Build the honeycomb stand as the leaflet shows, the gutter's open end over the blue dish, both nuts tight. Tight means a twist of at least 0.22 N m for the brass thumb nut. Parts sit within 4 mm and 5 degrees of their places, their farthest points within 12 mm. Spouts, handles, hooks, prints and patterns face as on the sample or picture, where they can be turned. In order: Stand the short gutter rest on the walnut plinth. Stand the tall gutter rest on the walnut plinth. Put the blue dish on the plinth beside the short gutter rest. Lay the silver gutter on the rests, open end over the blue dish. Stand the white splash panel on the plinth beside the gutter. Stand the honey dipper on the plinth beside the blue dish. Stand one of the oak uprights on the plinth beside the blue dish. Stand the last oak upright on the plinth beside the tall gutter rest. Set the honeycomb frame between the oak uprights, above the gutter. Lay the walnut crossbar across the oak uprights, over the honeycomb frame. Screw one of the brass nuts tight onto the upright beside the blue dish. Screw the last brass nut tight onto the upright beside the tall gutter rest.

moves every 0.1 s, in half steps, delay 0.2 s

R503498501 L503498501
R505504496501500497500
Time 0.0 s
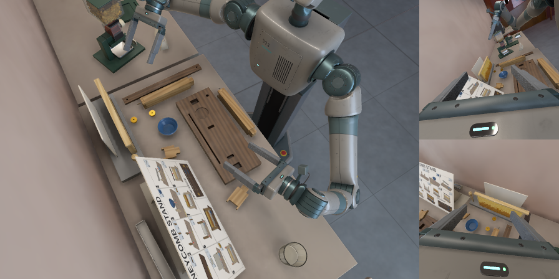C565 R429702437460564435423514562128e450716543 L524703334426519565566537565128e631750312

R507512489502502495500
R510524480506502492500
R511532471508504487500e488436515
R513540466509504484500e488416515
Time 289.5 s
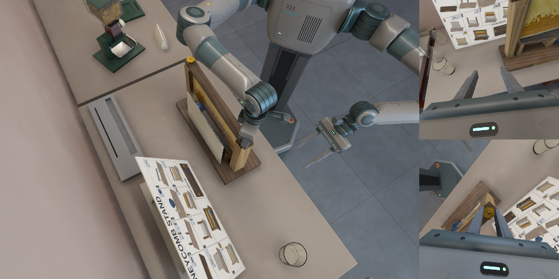C565 R534713350500600500441500419031e488649423 L588737343438572469460504591066e713675371

R499498503501652502500
R499498503501652502500e515478499
R499498503501650502500
R499498503501650502500
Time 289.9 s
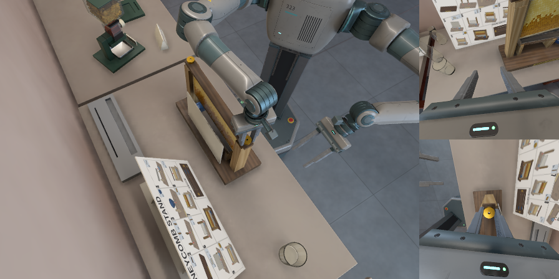C565 R534713350500600500402500479031e488647423 L588737343438572469460504591066e713675371

R499498503501648502500
R497498503501630502500e517476500
R497498503501610502500
R497498503501594502500
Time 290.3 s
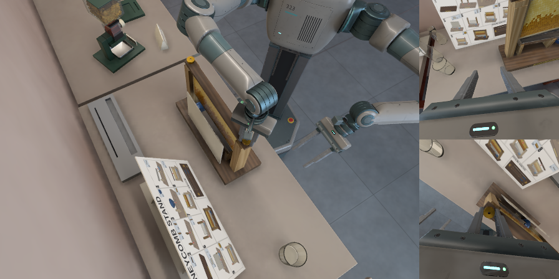C565 R534713350500600500423500564031e490641424 L588737343438572469460504591066e713675371

R497498503501586502500
R497498503500582500500
R498498505500582500500
R498498505501582502500
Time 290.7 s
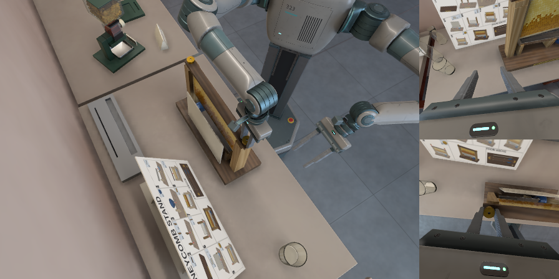C565 R534713350500600500464500593031e492638424 L588737343438572469460504591066e713675371

R499498504501584502500
R499498504503602501500
R499498504502616499500
R498498505502600499500
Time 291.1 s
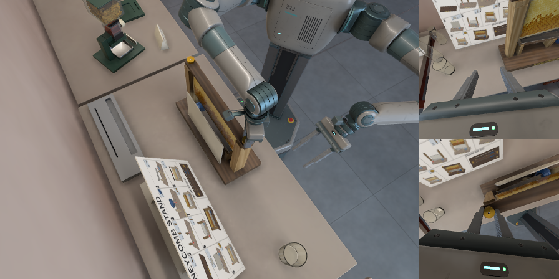C565 R534713350500600500511500599031e493636425 L588737343438572469460504591066e713675371

R498498505502568499500e518484496
R498498505502536499500
hold
hold
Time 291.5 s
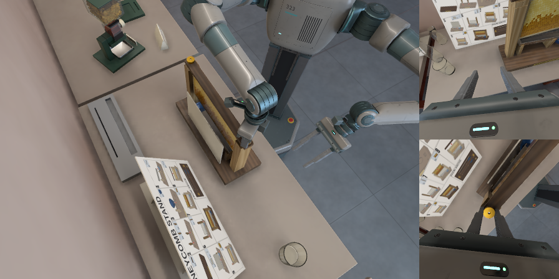C565 R534713350500600500554500584031e495632426 L588737343438572469460504591066e713675371

hold
hold
R499498504500496500510
R499498504500486500500
R499498504502450499500
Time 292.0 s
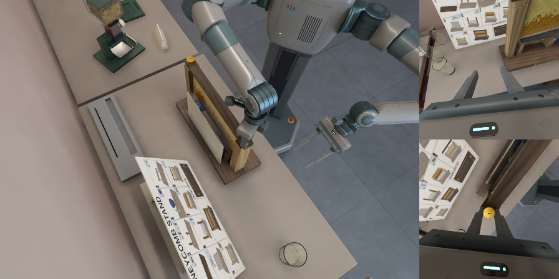C565 R534713350500600500556500583031e495631426 L588738343438572469460504591066e713675371

R499498503502410499500
R499498503500378500500
R499498503500362500500
R498498505500358500500
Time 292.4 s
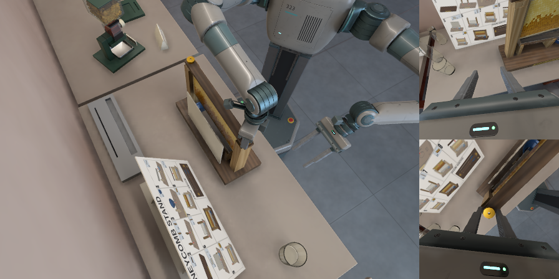C565 R534713350500600501528499596041e494634425 L588737343438572469460504591066e713675371

R498498505500356500500
R499498504499356498500
R499498503499356498500
R499500503499356498500
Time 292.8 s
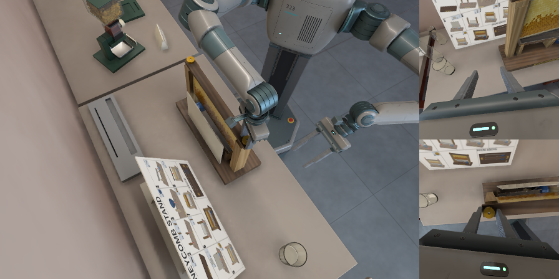C565 R534713350500600501453499588041e491640424 L588737343438572469460504591066e713675371

R499500503500356500500
R499500504500354500500
R499498504500354500500e499524492
R499498504499354498500
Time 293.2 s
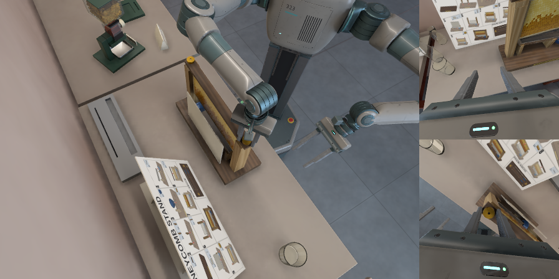C565 R534713350500600501404500527041e489644423 L588737343438572469460504591066e713675371

R499498503499356498500
R499498503499356498500
R499498503500356500500
R499498504500356500500
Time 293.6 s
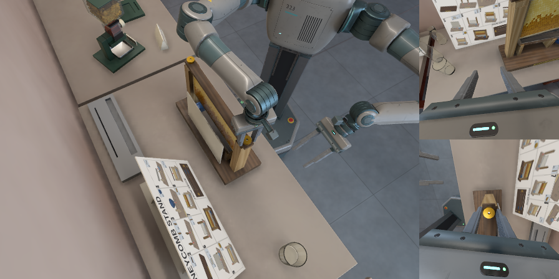C565 R534713350500600500414500450041e488648423 L588737343438572469460504591066e713675371

R499498504500356500500
R499498504500356500500
R499498503500354500500e506514492
R497498503500354500500
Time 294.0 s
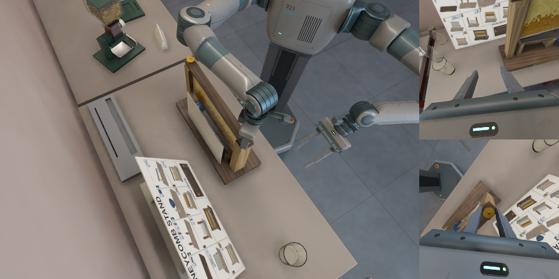C565 R534713350500600500476500403041e488651422 L588738343438572469460504591066e713675371

R499498503500354500500
R499498504502356499500
R499500504502356499500
R499498503502356499500
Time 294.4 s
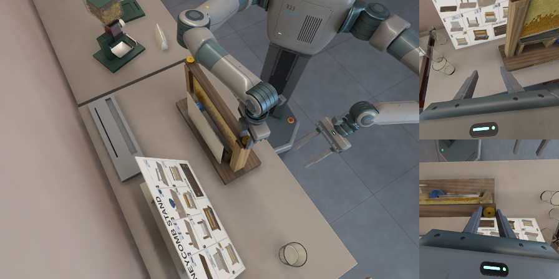C565 R534713350500600500553500415041e487653421 L588737343438572469460504591066e713675371

R499498503499356498500
R499498503499356498500
R499498504499362498484
R498500505500400500500
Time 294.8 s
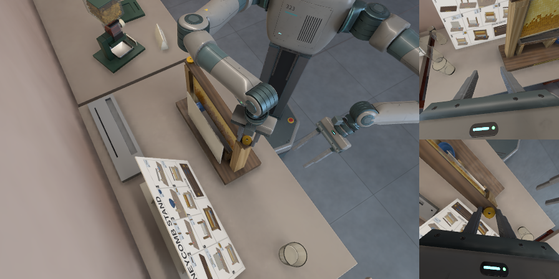C565 R534713350500600500598500479041e487656421 L588738343438572469460504591066e713675371

R499498504500446500500
hold
hold
R497498503500500500492
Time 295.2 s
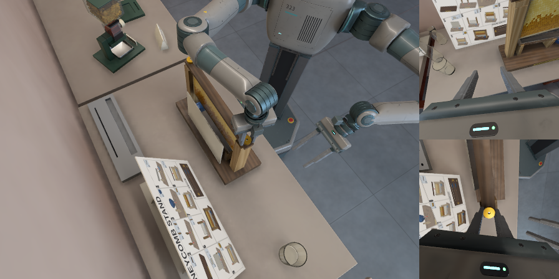C565 R534713350500600500595500530032e487658421 L588737343438572469460504591066e713675371

R497498503500500500500
hold
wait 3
R499498504500546500500
R499498504500592500500e504486501
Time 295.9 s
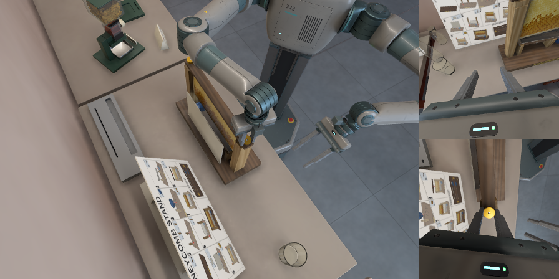C565 R534713350500600500595500531031e487658421 L588737343438572469460504591066e713675371

R499498504500630500500
R499498504501644502500
R499498503501648502500
R497498503501650502500
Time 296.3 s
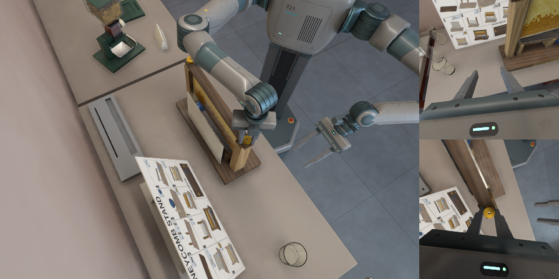C565 R534713350500600500596500473031e487655421 L588737343438572469460504591066e713675371

R499498503501652502500
R499498504501652502500
R499498504501652502500
R498498505501650502500
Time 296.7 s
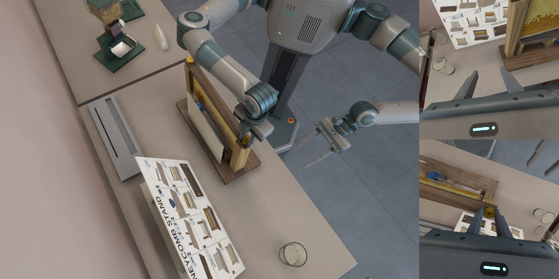C565 R534713350501600500554500416031e487654422 L588737343438572469460504592066e713675371

R498498505501650502500e510480499
R499498503501650502500
R499498503503652501500
R499498503503652501500
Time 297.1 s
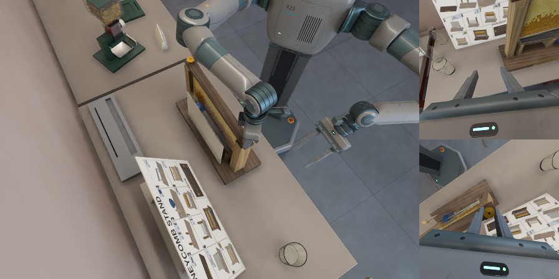C565 R534713350501600500465500406031e487650422 L588737343438572469460504591066e713675371

R499498503503652501500
R499498503503650501500
R499498503501650502500e515476499
R499498504501650502500
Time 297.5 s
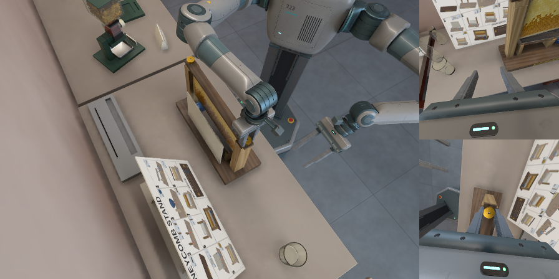C565 R534713350500600500407500464031e488647423 L588737343438572469460504591066e713675371

R499498503501652502500
R499496503501652502500
R497496503500652500500
R497496503501650502500e518472502
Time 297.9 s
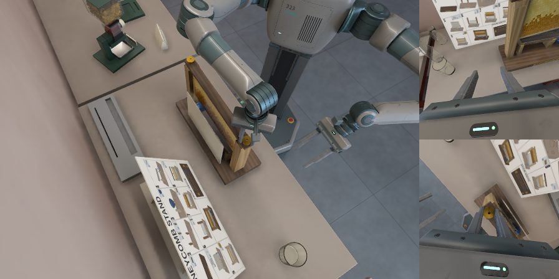C565 R534713350500600500411500545031e490643423 L588737343438572469460504591066e713675371

R497496503501650502500
R499496504501648502500
R498496505501630502500
R498496505501608502500
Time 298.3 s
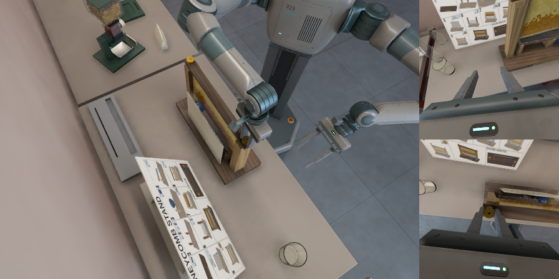C565 R534713350500600500472500596031e492638424 L588738343438572469460504591066e713675371

R499498503500478500500
hold
hold
hold
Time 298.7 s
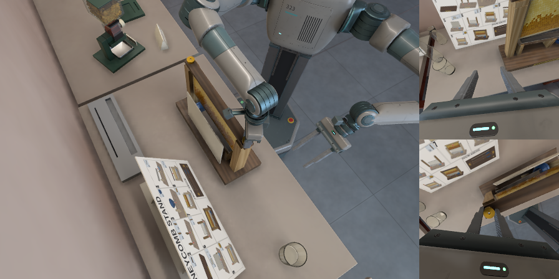C565 R534713350500600500497500600032e492637425 L588737343438572469460504591066e713675371

hold
R499498504499504498500
R499498504499518498500
R499498504499522498500
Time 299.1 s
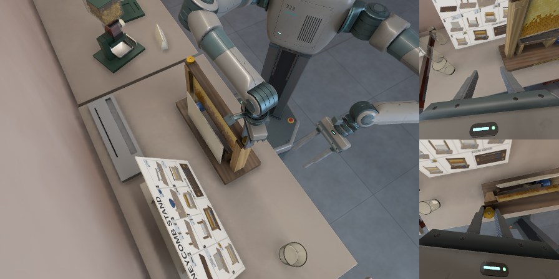C565 R534713350500600500482500598031e492638424 L588737343438572469460505592066e713675371

hold
hold
hold
hold
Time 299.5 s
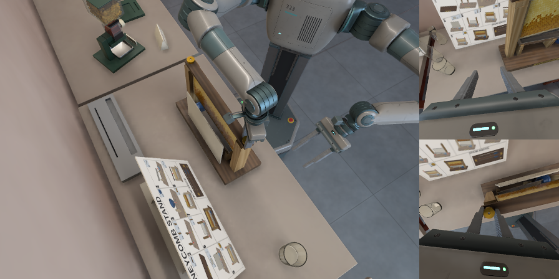C565 R534713350500600500488500599031e492638424 L588738343438572469460504591066e713675371

R499498503500506500513
hold
hold
hold
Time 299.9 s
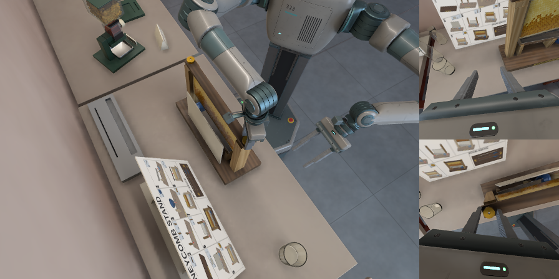C565 R534713350500600500490500600044e492638424 L588737343438572469460504591066e713675371

hold
R499492504
R499482504
R499466504
R499454504
